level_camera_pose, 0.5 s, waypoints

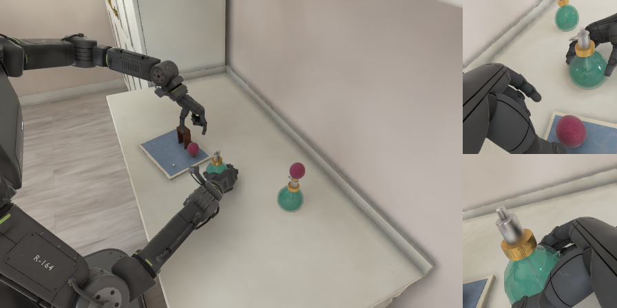R -28 643 637, -32 47 82, 93 -2 37, 64, tips 13 2 104, 17 77 106, 3 81 106, -10 77 102, -23 77 91. L -110 582 759, -4 94 -34, -99 0 12, 37, tips 13 -5 104, 13 -73 105, 5 -36 62, -8 -33 55, -18 -33 50. Base. Camera 1446, 2 67 74, 100 -2 0
R493661409468547582593498537064t500500500i500500500m500500500r500500500l500500500 L473645440496594466401500512037t500500500i500500500m500500500r500500500l500500500 B500500500

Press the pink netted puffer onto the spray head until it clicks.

R493661409468547582593499537049t502544490i499474498m500486499r502492500 L472657436496594466401500512037t501500500m500499500l501500499
